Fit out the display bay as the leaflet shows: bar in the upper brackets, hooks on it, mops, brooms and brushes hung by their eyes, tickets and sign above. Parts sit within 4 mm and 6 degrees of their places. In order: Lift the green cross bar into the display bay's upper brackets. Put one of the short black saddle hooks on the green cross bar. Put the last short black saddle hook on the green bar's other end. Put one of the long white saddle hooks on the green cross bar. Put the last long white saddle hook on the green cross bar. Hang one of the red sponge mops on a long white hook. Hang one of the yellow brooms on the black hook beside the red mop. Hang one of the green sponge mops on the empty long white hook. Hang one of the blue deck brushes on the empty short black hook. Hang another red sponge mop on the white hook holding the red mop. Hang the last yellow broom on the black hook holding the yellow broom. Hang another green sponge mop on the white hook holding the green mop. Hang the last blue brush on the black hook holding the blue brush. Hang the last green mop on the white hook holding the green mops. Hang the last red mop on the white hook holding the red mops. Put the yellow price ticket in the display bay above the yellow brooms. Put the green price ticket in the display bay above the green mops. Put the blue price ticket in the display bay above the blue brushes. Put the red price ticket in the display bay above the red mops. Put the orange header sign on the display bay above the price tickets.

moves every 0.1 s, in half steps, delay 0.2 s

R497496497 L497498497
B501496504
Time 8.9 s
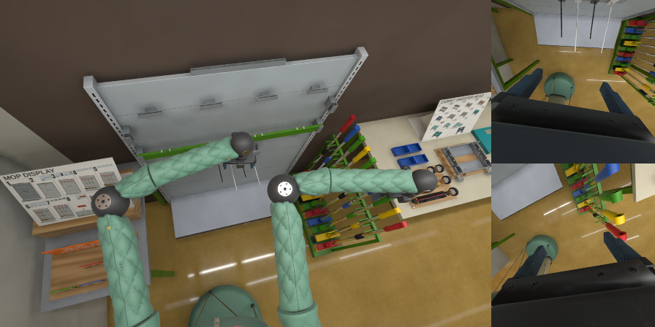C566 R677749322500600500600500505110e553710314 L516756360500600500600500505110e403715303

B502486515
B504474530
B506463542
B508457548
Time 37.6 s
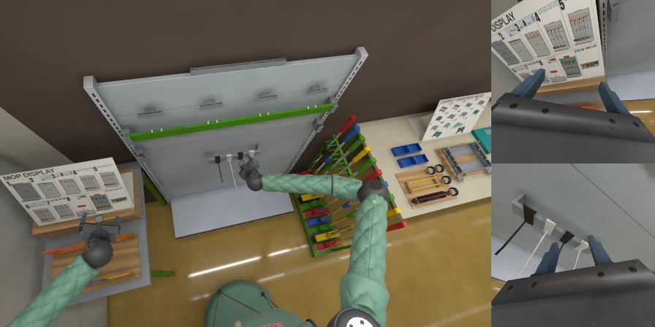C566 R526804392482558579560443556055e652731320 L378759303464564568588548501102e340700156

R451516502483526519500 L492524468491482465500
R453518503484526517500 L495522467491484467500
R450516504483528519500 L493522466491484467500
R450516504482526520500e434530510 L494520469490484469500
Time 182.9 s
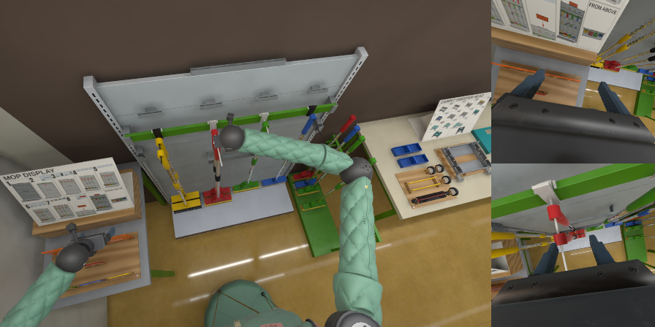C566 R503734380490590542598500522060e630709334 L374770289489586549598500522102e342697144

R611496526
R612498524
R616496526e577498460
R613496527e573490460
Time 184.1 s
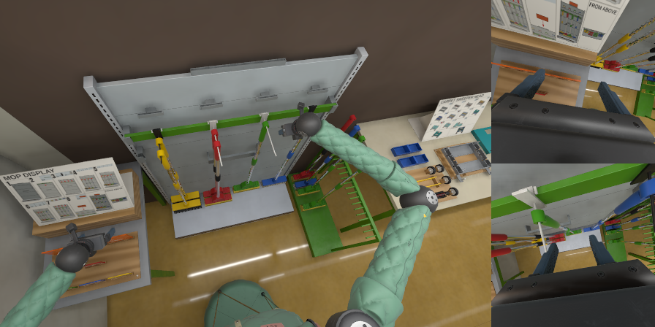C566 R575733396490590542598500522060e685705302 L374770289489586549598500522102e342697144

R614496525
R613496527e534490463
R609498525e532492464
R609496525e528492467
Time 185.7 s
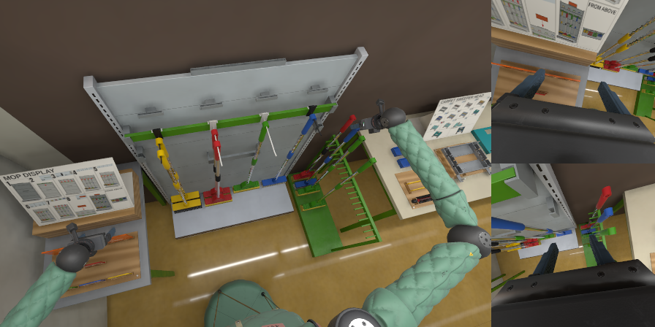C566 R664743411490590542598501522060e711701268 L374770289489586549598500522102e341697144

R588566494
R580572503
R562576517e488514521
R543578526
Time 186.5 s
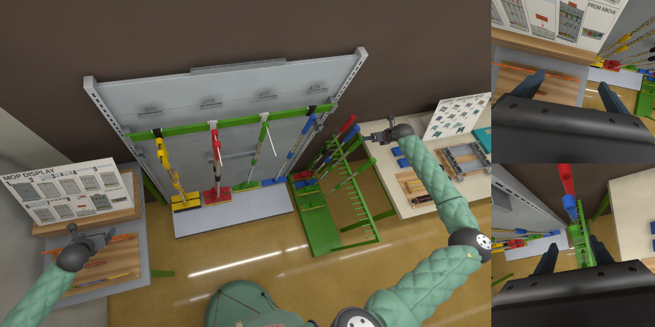C566 R694773414490590541597501522060e711704266 L374770290489586549598500522102e341697145

hold
R499494497
hold
hold
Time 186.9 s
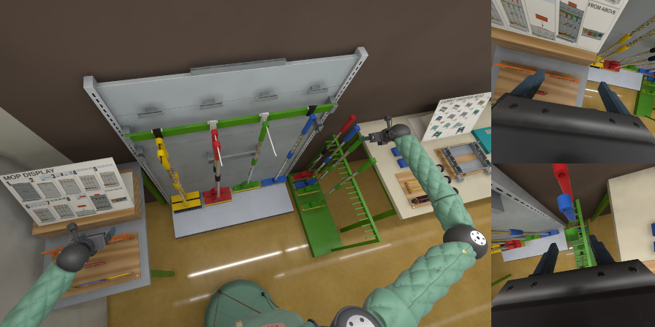C566 R695777416491591541598500522060e710706268 L374770289489586549598500522102e341697144

hold
hold
hold
hold
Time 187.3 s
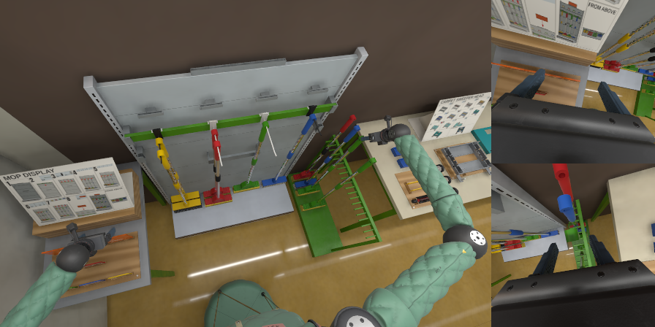C566 R695777416491591541598500522060e710706268 L374770290489586549598500522102e341697145

R498494495
R494494493
hold
hold
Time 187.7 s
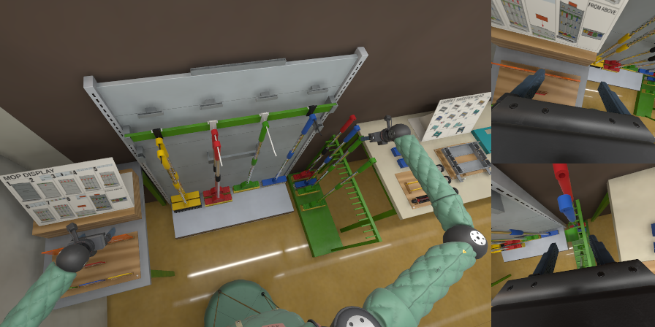C566 R695777416491591541598500522060e710706268 L374770290489586549598500522102e341697145

hold
hold
hold
hold
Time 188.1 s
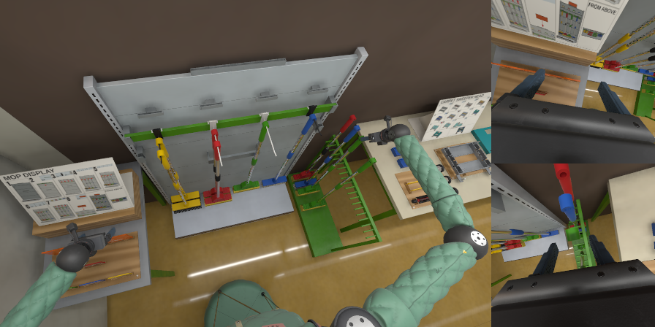C566 R694777416491591541598500522060e710706268 L374770290489586549598500522102e341697145

R497508503
R495524511
R492548523
R491560529
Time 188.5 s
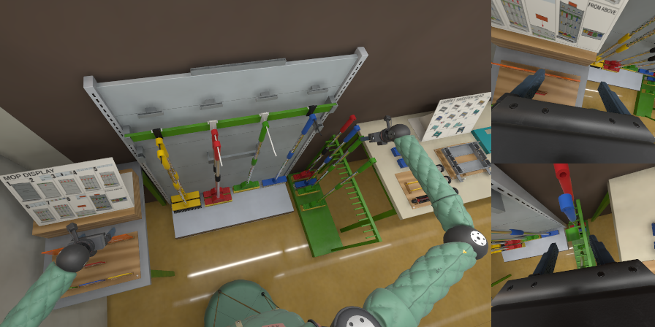C566 R694778416491591541598500522060e709707270 L374770289489586549598500522102e341697145

R490558526
R494538517
R498520505
R498504499
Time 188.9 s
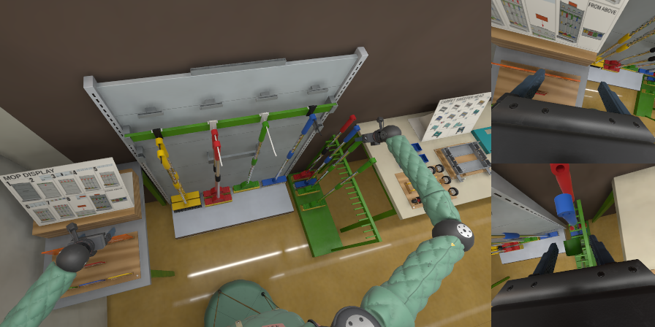C566 R693789422491591541597500522060e705712275 L374770290489586549598500522102e341697145

R499496497
hold
R498496499500500500460
R498498499500500500460
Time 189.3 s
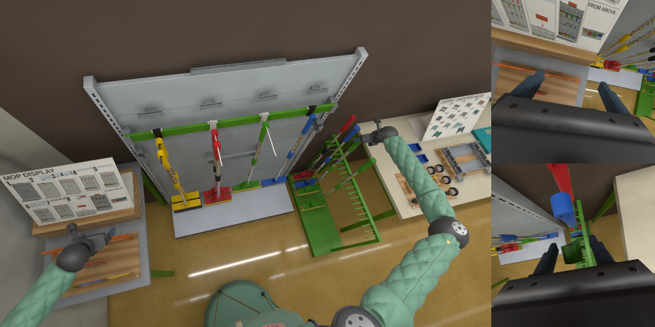C566 R693792423491591541598500522060e704713277 L374770289489586549598500522102e342697144

R498496499500500500460
R499496497500500500468
hold
hold
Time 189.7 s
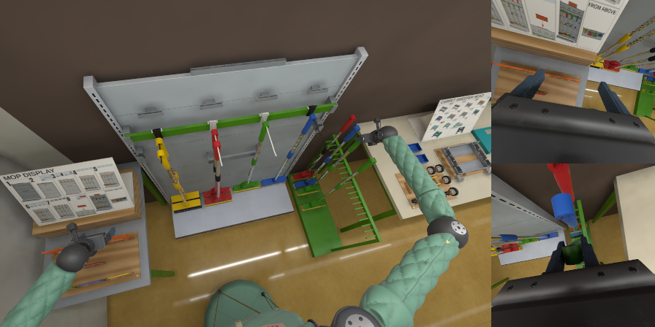C566 R692793423491591541597500522030e704714277 L374770290489586549598500522102e341697145

hold
R499486497500500500506
R499474497
R495454496e498486504
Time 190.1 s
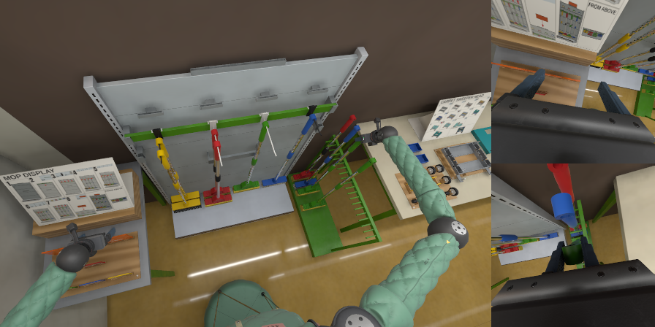C566 R693792423491591541597500522030e704714277 L374770289489586549598500522102e341697145

R485442493
R470440489
R452452485502500501500
R433460479
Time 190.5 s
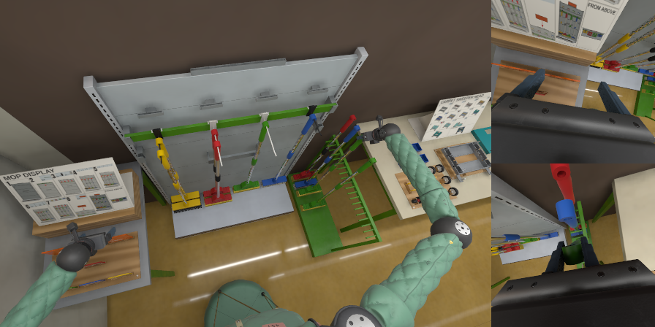C566 R691785423491591541598500522030e706710275 L374770290489586549598500522102e342697144

R417464474
R418456468
R423444461
R430432451
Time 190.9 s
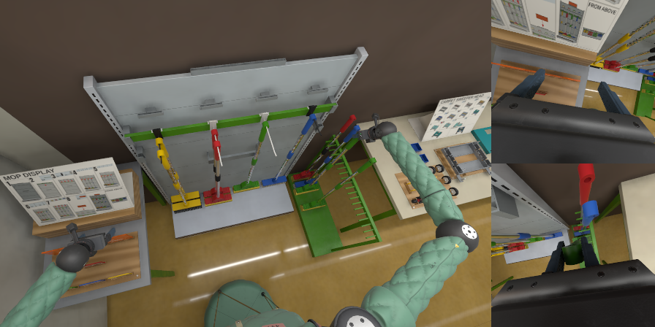C566 R677777419491591541598499522030e708708273 L374770290489586549598500522102e341697144

R434426442
R438424433
R441430425
R446442415
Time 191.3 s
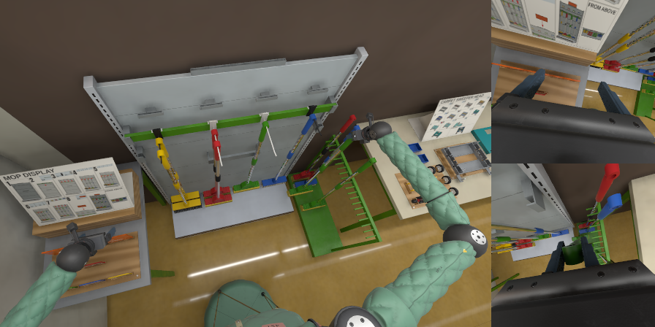C566 R662765409491591541598500522030e711703266 L374770290489586549598500522102e342697144

R452452406
R451456399
R448462400
R440468409
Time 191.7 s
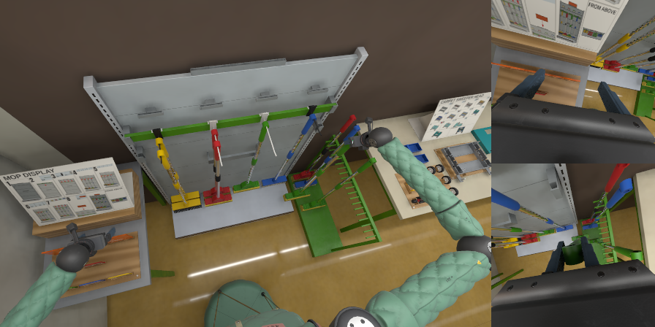C566 R651754392491591541598500522030e717698255 L374770290489586549598500522102e341697145

R430474422
R417482441
R404488455
R396494464
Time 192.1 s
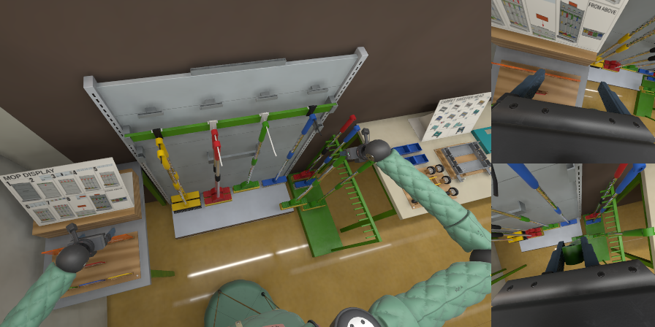C566 R640749376491591541598500522030e718695251 L374770289489586549598500522102e341697145

R391496469e471522564
R389494470e465520572
R389492468
R393494470
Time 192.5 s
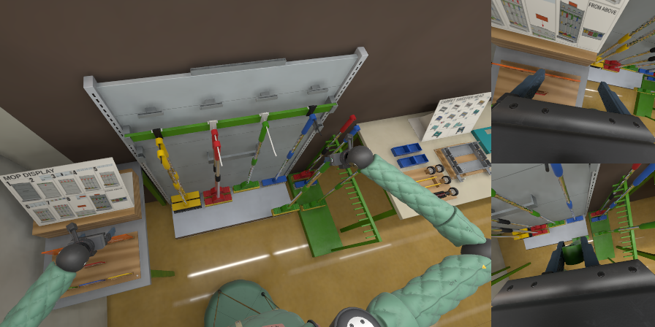C566 R616748368491591541598499522030e713699262 L374770290489586549598500522102e341697145

R393494470
R392496471
R394496472e440524585
R397496476
